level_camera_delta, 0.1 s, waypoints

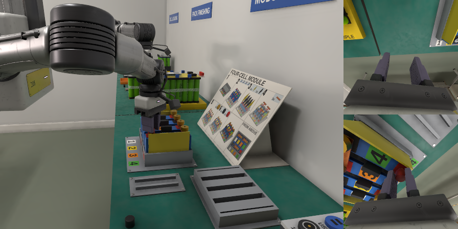R -60 283 725, 0 100 0, -54 0 -84, 21. L -115 175 1097, 0 100 0, -6 0 -100, 46. Base. Camera 1164, 1 32 95, 100 -2 0

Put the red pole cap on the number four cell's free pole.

R500501500501499500510 L500500500500499500500 B500500500
